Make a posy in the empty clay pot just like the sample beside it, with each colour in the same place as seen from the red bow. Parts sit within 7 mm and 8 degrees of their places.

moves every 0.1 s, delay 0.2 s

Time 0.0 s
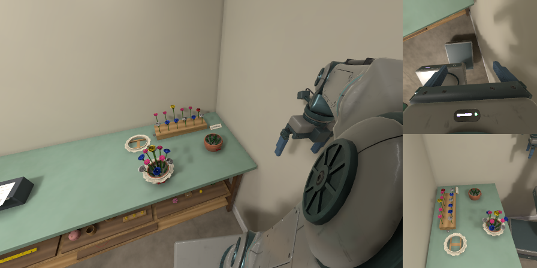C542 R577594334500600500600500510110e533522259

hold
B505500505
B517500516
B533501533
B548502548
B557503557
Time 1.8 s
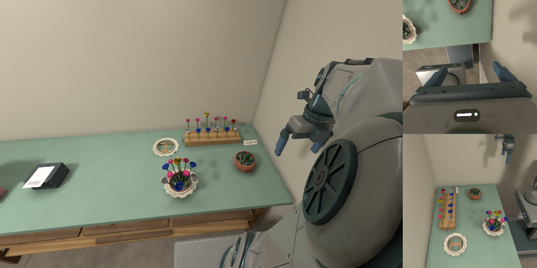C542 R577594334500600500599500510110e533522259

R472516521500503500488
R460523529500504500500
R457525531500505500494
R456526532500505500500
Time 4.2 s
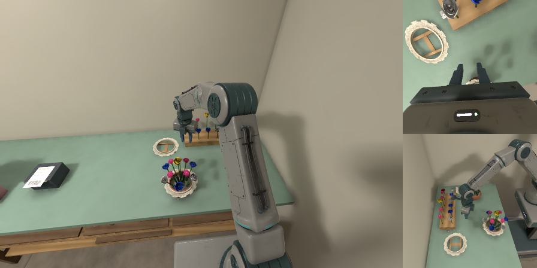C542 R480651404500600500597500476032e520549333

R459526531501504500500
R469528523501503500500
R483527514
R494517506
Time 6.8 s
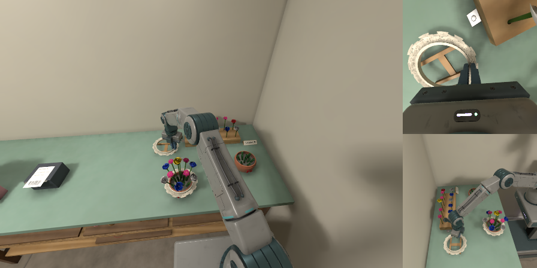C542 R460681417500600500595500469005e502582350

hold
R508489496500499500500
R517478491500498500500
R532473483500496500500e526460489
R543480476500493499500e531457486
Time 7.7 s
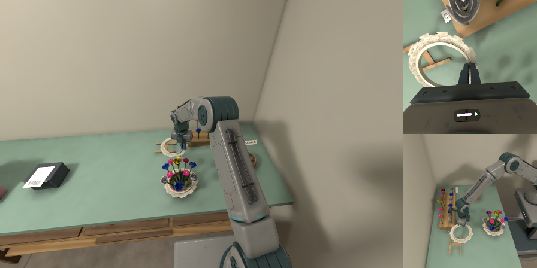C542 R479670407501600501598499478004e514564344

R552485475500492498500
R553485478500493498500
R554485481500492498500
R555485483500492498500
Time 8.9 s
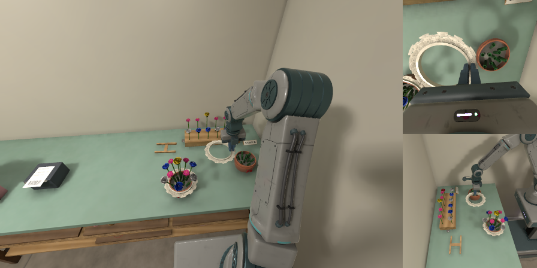C542 R544652389507600504599493511004e546537319

R557492503501492498500
R555501504501493498500
R547518503500494499500
R535532503500496499500
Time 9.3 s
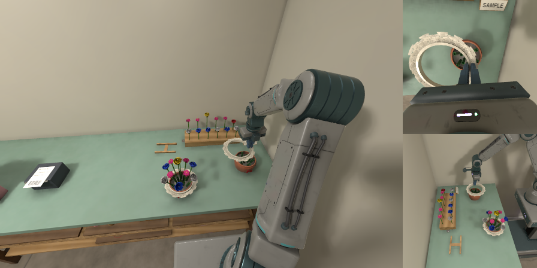C542 R567648391508600506597491522004e556537316

R519537502500497499500
R508532501
R502519500
hold
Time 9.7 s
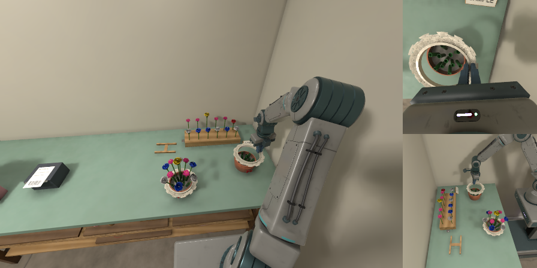C542 R579659392509599506596490527004e564542321

hold
hold
R496505503500500501500
R493510505499500502500
R493512505
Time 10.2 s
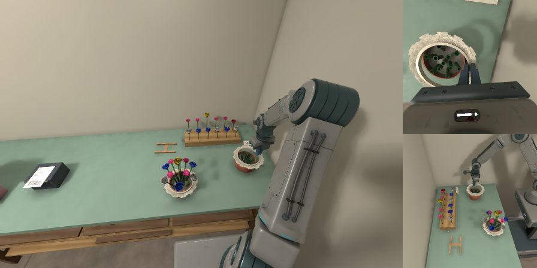C542 R580663392509599506596490527004e565544323

R497511503
R499510501
R500510500
R500506500
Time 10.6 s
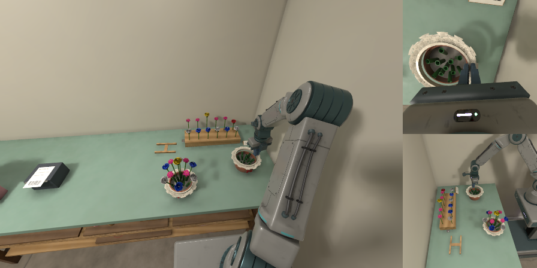C542 R577667393507600505596492528004e566547326

hold
R500500500
hold
hold
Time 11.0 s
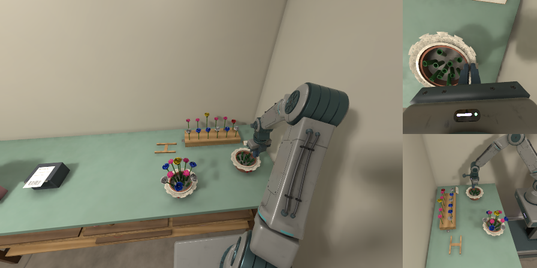C542 R577670393507600505596492527004e566548328

R500500500500500500511
hold
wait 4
R499485501
R496471505501498501507
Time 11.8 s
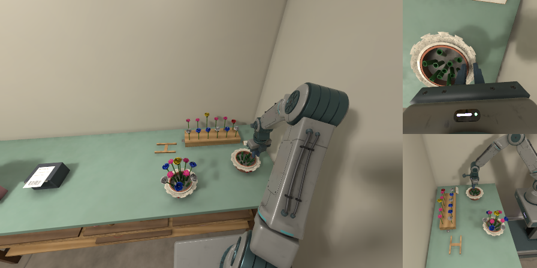C542 R577669393507600505596492527015e566548328

R486466518502493502500
R476475531502488503506
R470483541502485504500
R468485543502484504507
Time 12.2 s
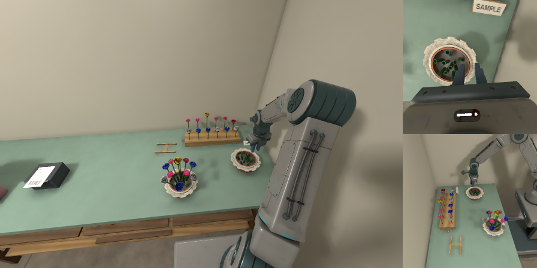C542 R574659398505600507594493533029e565545325

R468485543503483505500
R468485543503483505507
R469485543503483505500
R468485543503483504507
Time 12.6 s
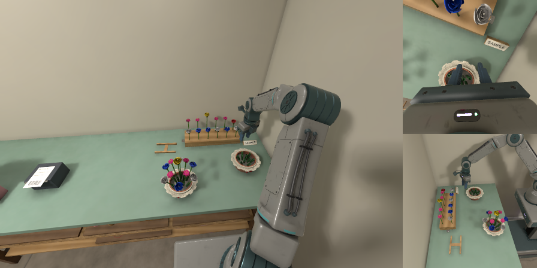C542 R561653415497599511585497553043e565550330

R467485542503484504500
R469486540503485505500
R476493532503488504500
R485502521502492503500
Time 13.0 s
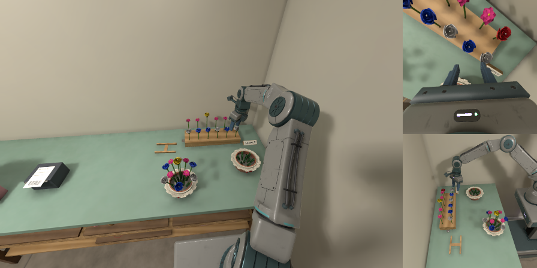C542 R548647432488599512570499571050e563560340

R493504510501496501500
R497502503501499500503
hold
R500500499500500500500
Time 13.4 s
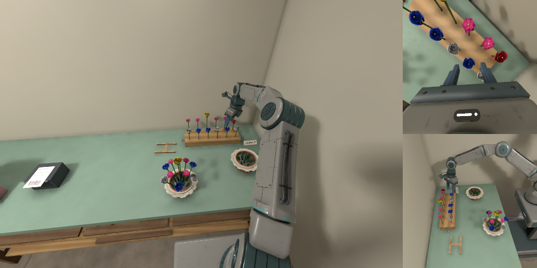C542 R543647439484598513563500578050e561568346

hold
hold
hold
R500510498
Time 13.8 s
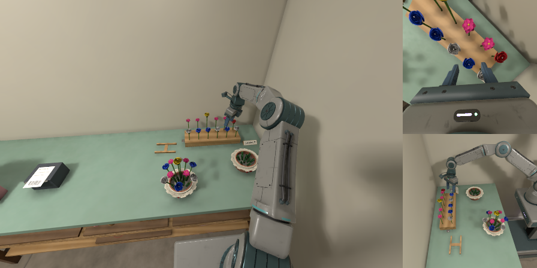C542 R543647439484598513563500578053e561568346

R499521497e506506501
R499527497
R499524498
R499520499
R499517500
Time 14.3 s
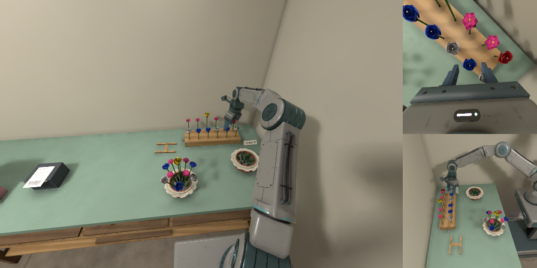C542 R542654438484598513563500578053e563570347

R500511500
R500505500
hold
R500500500500500500481
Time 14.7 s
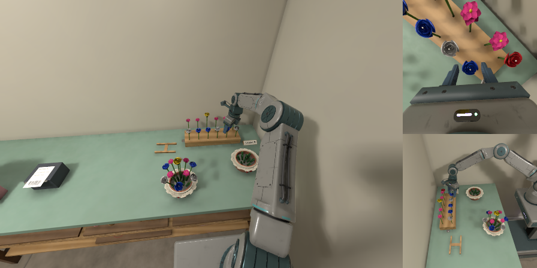C542 R542661438484598513563500578053e563572348

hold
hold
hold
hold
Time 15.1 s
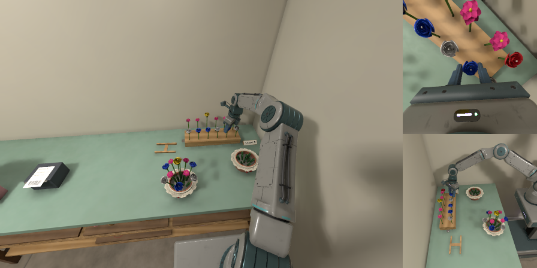C542 R542661438484598513563500578036e563572348

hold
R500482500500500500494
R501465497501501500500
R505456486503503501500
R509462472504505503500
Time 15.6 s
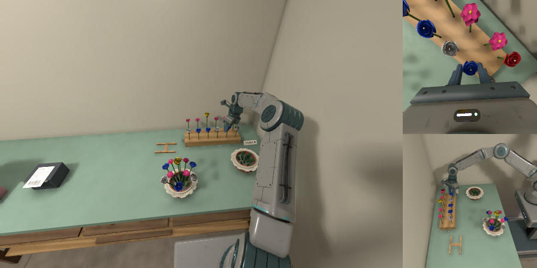C542 R542657438484598513563500578036e563572348

R514470461505508504500
R517478455506510504504
R518483451507510505504
R518485450508510505500
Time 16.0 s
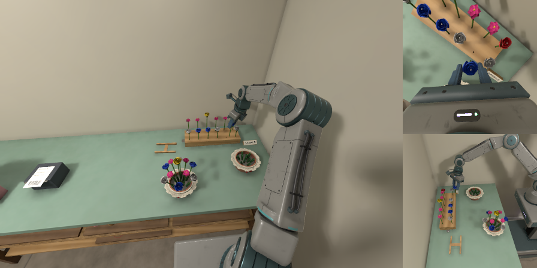C542 R546643427482596521569497572035e566556335

R519487449508510505500
R518491449507511505500
R519496449507510505500
R520501449507510505500
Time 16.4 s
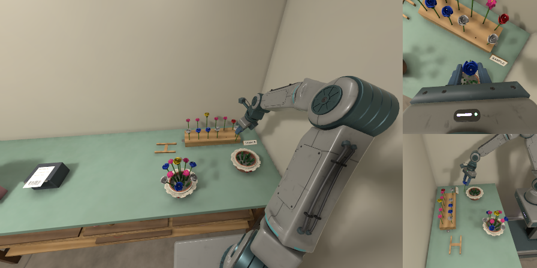C542 R554637407480592535579495561035e570540313

R520505450507510504500
R519507451507510504500e512492453
R518509452507510504500e517497453
R519510453507510505500e521502452
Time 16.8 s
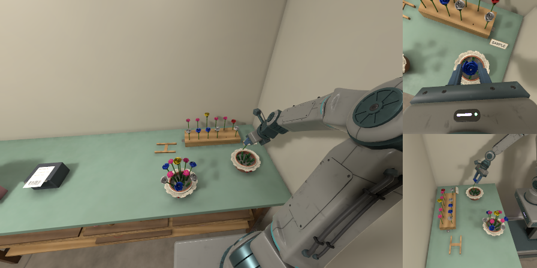C542 R561637387480586547588494548035e571531293

R515513463505507504500e523507464
R510517476503505503500
R505514489
hold
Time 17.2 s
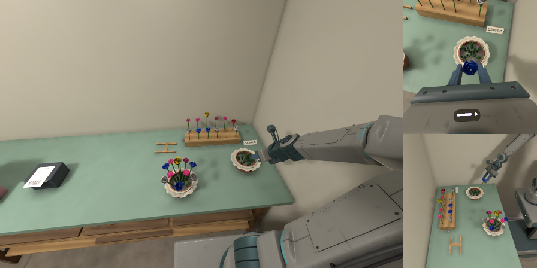C542 R568641370482581556593495537035e578531275

hold
hold
hold
hold
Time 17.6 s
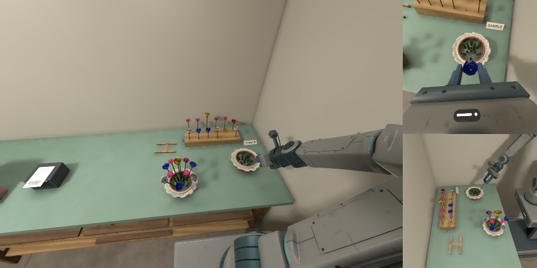C542 R569644368482580557594496535035e582533273

R500505504
R499510508499499501500
R499515510
R498516509499500500500
R498517508
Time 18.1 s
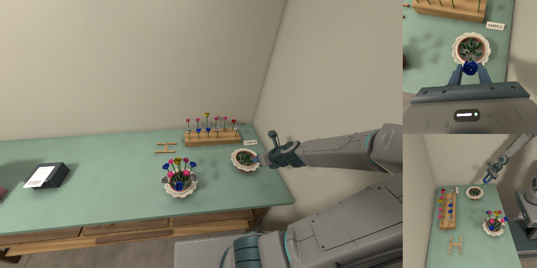C542 R568646370481580556593497536035e584535276

R498516508
R499511505
hold
hold
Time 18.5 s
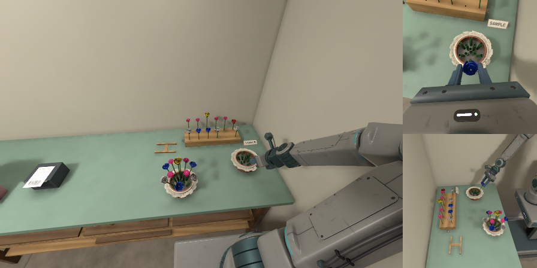C542 R568652373481581556593497536035e588538283

hold
R499503501499500500517
hold
hold
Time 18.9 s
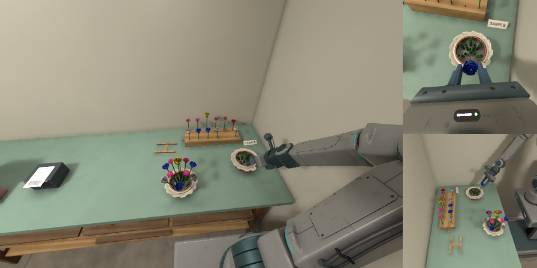C542 R568653374481581556593497536035e588538284

R500500499500500500500
hold
R500500500
hold
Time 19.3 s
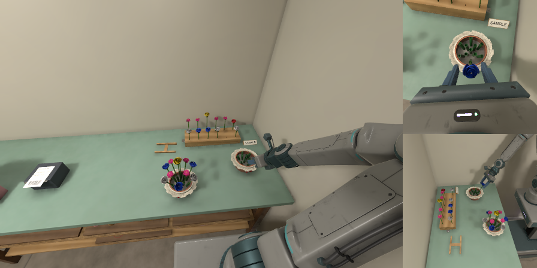C542 R567653374481581556593497536052e588538285

hold
R500485502
R499472506499501500500
R496474521497505500500
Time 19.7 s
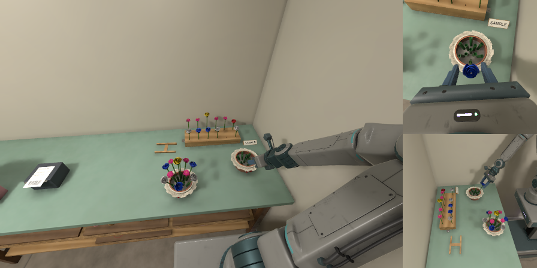C542 R567653374481581556593497536052e588538284

R493488537496508500500
R493498548495510500500e469497546
R494499547495510500500e472501545
R494499546495511500500e472504544
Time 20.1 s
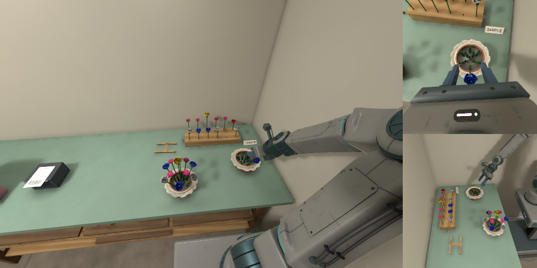C542 R566645381484583554595499530052e577533289

R493500548494511500500e470507544
R493501550494512499500e469511545
R493501552494512499500e470515545
R492501552494512500500e472519545
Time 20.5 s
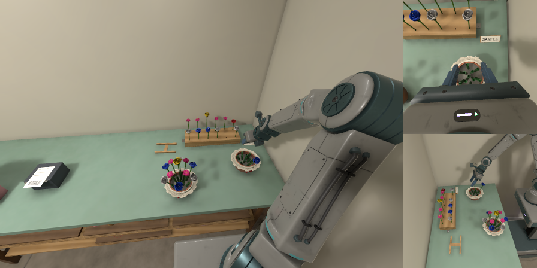C542 R564646400491587549599501516052e566535306

R492501552494512500500
R492501552494512500500
R492502552494512500500
R494504545495510500500
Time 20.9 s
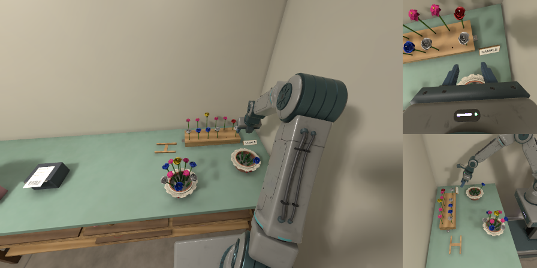C542 R561646421499591542600501500052e555542324

R495508532497507499500
R498508518498504499500
R499506507
R500502502
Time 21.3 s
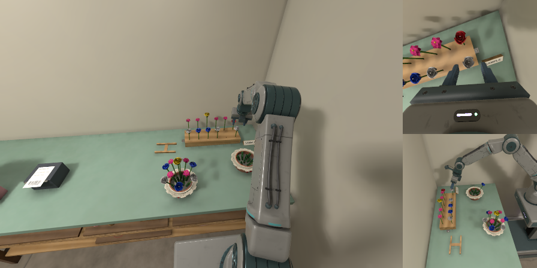C542 R558648438505594534599500486052e548554339

hold
hold
R501512500501500501500
R501524500
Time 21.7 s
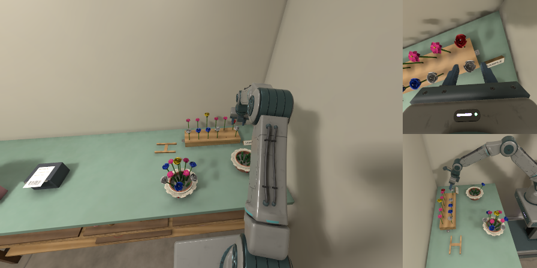C542 R558650441506594534599499485052e548556341

R501530500
R500525501
R500514500
hold
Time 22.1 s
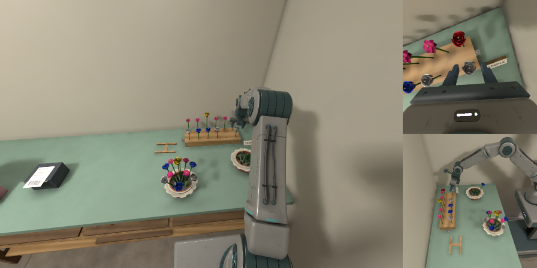C542 R558657441505594534599500485052e548559343

R500500500
R500500500500501500481
hold
R500500500500500500500
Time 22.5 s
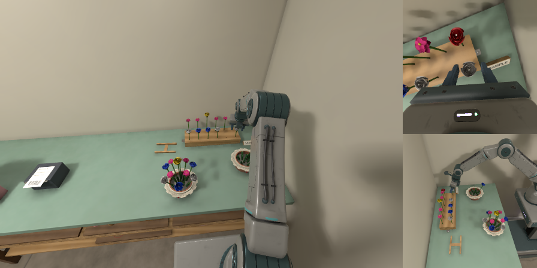C542 R558661441505594534599500485052e549561344

hold
hold
hold
R500481499500500500494
R501463497500501501500
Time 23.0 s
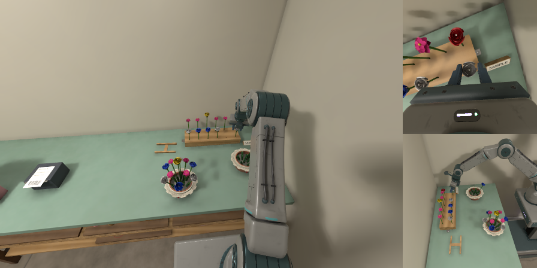C542 R558661441505594534599500484036e548561344

R507458485500506503500
R514471472499511506500
R520484462498515509500
R521490457498516510500
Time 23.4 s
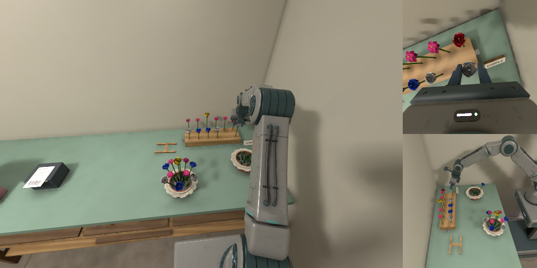C542 R559650439505594534598502481035e549555340

R522494454498517510500
R522495454498518510500
R522495455498518511500
R522495455498518511500
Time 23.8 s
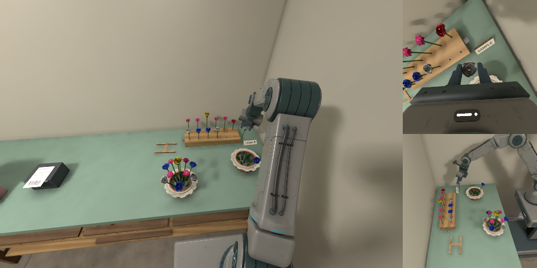C542 R567645422500595532591513461035e553544328

R522495455498518511500
R522495455498518510500
R522494455499517510500
R521496457499517510500
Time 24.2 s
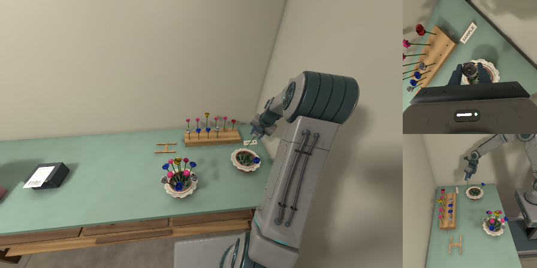C542 R576643404494595531575525439035e557537316

R517503466499513508500
R511510478498509505500
R505510490499504503500
hold
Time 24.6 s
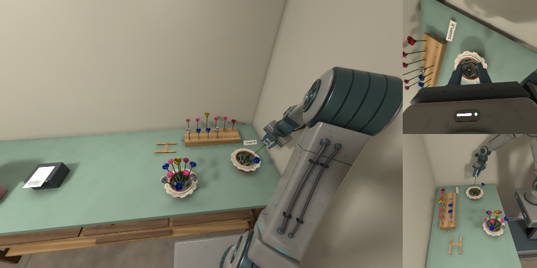C542 R584641388489594532555533423035e560532306

R501500500500500500500
hold
hold
R498506500
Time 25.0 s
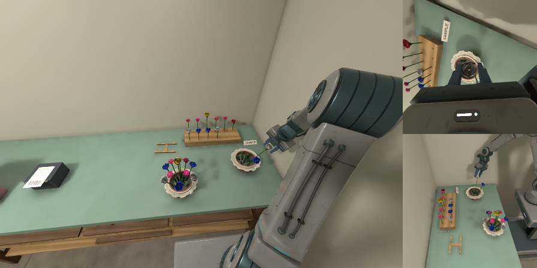C542 R586644385487594531552533421035e561533305

R496513499499500500500
R493518500
R492518502
R491518502
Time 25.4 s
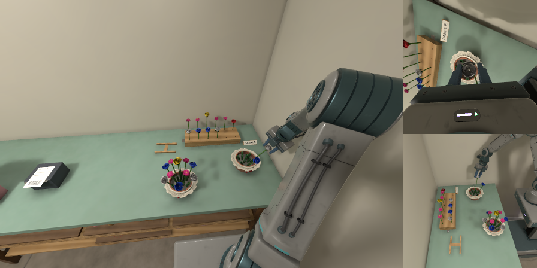C542 R585646385488594531552533421035e562533307

R492517502
R496511501
hold
hold
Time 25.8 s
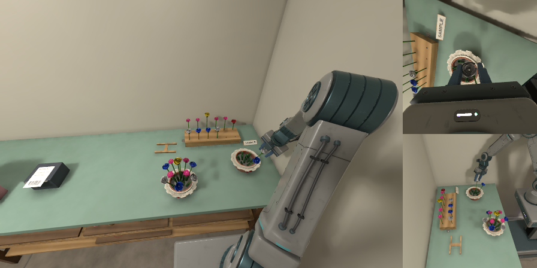C542 R582653385487595530552532421035e563535310

hold
R499502500500500500517
hold
hold
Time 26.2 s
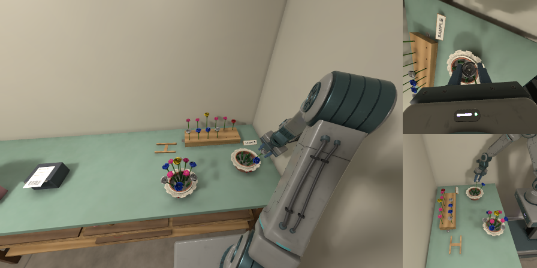C542 R582654386487594531552533421035e563536310

hold
hold
R500500500
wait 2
R502484495
R503468493499499500500
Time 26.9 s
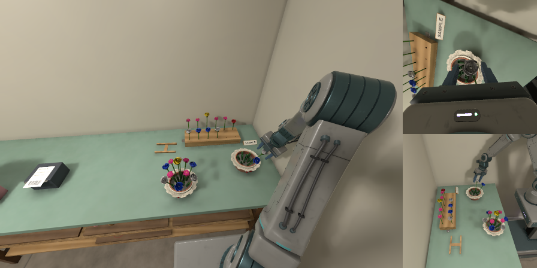C542 R581654386487594531552533421052e563536311

R497459498499498498500
R486466510498497496500
R473482525497496495500
R465496534497495494500
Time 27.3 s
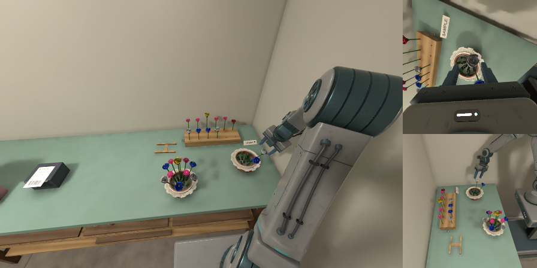C542 R581643385488595530554531422052e559532306

R461505539497494493500
R461506540497494493500
R460506539497494493500
R461506539498495493500
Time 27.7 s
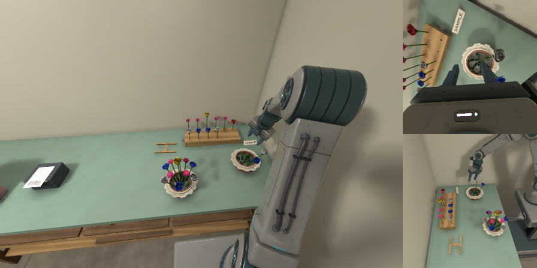C542 R567641398495597525562523425052e552533311

R460507539498495493500
R461506539497494493500
R461506540497494494500
R461506540498494494500
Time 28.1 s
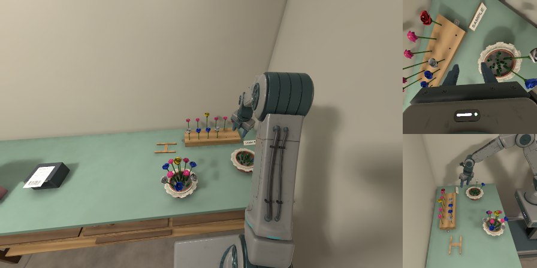C542 R551643414502598521569514429052e543540324

R461507539498495493500
R462507537498495493500
R470510530498496495500
R480511520499497497500
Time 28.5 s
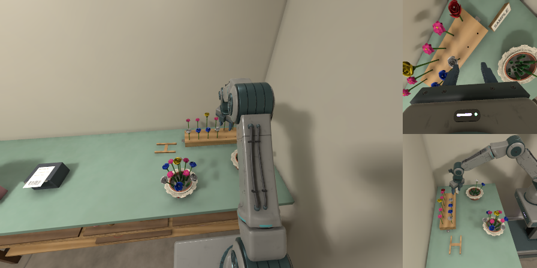C542 R536646430510598517575504434052e533551337

R491508510
R497503504
R500501500500500500500
hold
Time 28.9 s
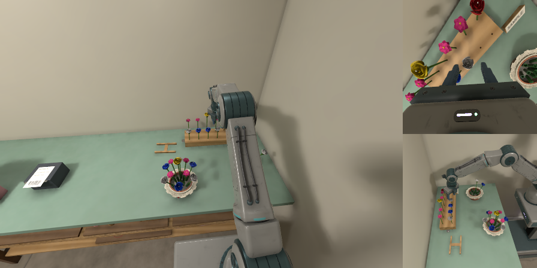C542 R528650437513598516578500437052e526560344

hold
R500512501
R500523502500499500500e503509507
R500530502
R501525501
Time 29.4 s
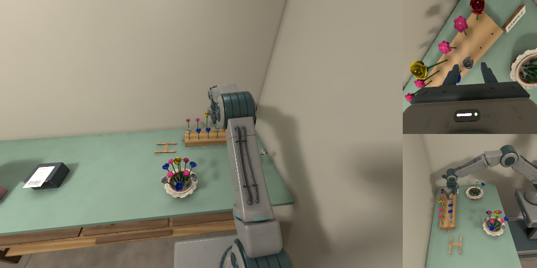C542 R528651437513598516578500437052e526561345

R500515499
hold
R500500500
R501499500500500500481
